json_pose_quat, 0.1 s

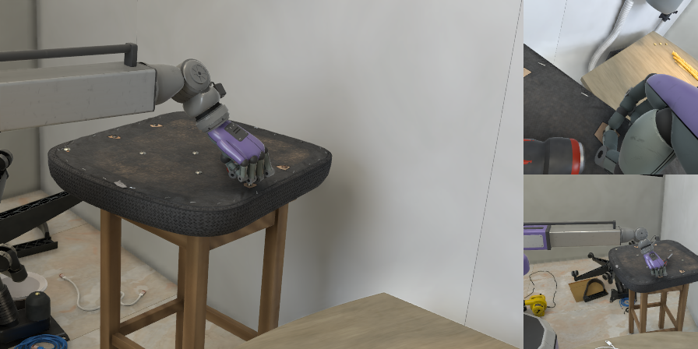R 553 730 202, 4 19 -98, 99 -17 1, 0, tips 18 38 103, 20 57 103, 7 33 79, -8 30 71, -17 31 63. Camera 964 -712 783, -24 90 -35, 96 28 7
{"arm": {"position": [0.553, 0.730, 0.202], "rotation": [0.061, -0.760, -0.643, -0.077], "gripper": 0.000, "thumb": [0.018, 0.038, 0.103], "index": [0.020, 0.057, 0.103], "middle": [0.007, 0.033, 0.079], "ring": [-0.008, 0.030, 0.071], "little": [-0.017, 0.031, 0.063]}}

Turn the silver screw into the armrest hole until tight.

{"arm": {"position": [0.554, 0.729, 0.203], "rotation": [0.058, -0.732, -0.676, -0.064], "index": [0.019, 0.058, 0.103], "little": [-0.017, 0.031, 0.062]}}
